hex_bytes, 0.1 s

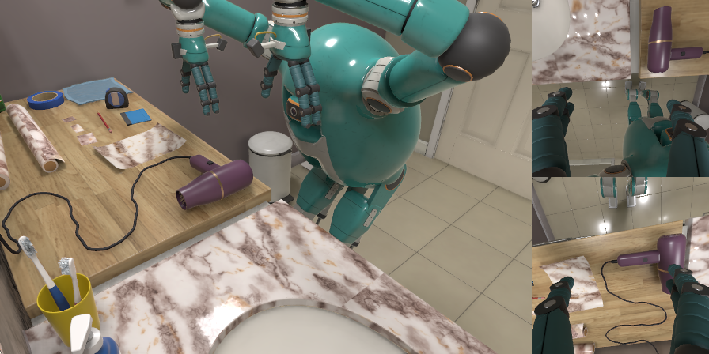R -164 368 882, 0 100 0, 54 0 -84, 126, tips 0 -75 146, 12 74 147, -12 74 147. L 40 299 686, 0 100 0, -54 0 84, 126, tips 0 75 145, 12 -74 147, -12 -74 147. Camera 558, 0 56 83, 100 0 0

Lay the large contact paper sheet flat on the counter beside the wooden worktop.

8007FF8008018007FF00080080D8008007F38008007F38008008018007FE800801000800800800800800800800800800
